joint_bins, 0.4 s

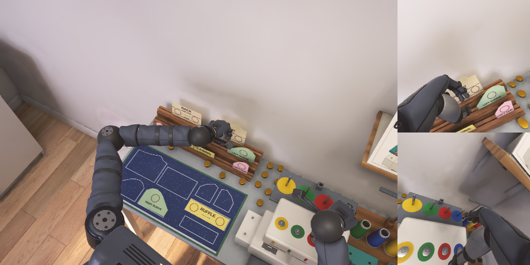R joints 92 34 -62 95 -118 99 -128, 599 -147 1108, 0 0 -100, 100 0 0, 96, tips 15 -12 123, 21 106 124, 4 106 125, -13 107 122, -28 104 102. L joints 76 62 -73 107 46 -73 75, 611 325 955, 19 -9 -98, -89 -43 -14, 16, tips 15 -31 124, 24 -62 125, 6 -62 126, -10 -40 66, -21 -39 59. Torso joints 632. Camera 115 -189 2085, 32 45 -83, 80 -60 -2

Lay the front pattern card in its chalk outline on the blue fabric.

129 128 128 128 128 128 128 255 128 128 128 128 128 128 128 128 128 128 128 128 128 128 128 130 130 126 99 110 174 112 41 128 128 128 128 128 128 128 128 128 128 128 128 128 128 128 127
